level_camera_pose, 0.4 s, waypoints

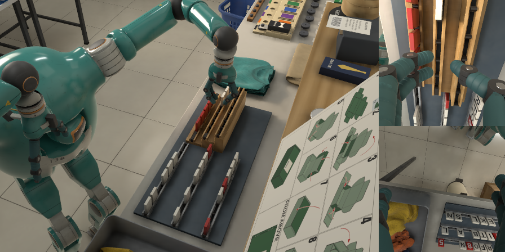R -348 713 630, 0 100 1, 14 -1 99, 126, tips 0 -75 146, 12 74 147, -12 74 147. L 104 830 972, -1 100 1, 93 2 -38, 21, tips 0 19 145, 12 -18 147, -12 -18 146. Camera 963, 0 70 71, 100 0 0
R413678407500600501514499599126t500500500i500500500m500500500 L526707493499600501593502462021t500500500i500500500m500500500

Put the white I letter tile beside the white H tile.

L516712459499600500593501462021
